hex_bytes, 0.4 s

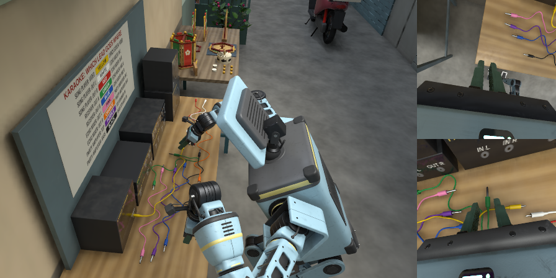R -100 1077 1365, -62 78 4, 7 0 100, 30. L -31 876 639, -23 97 2, 9 0 100, 12. Base. Camera 1934, 2 60 80, 100 -4 0

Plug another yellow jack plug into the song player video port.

7827E6A2F7C87F9886C37800800800800800800E53800800800
